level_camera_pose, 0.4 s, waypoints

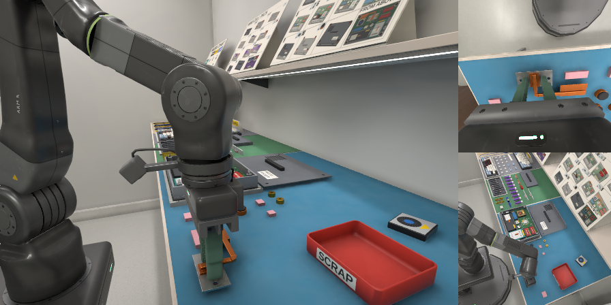R -33 233 305, 0 100 0, -31 0 95, 27. Base. Camera 256, -1 24 97, 100 3 0
R492558326500600500469500595027 B500500500

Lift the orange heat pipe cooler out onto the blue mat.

R492556326500600500469500595027
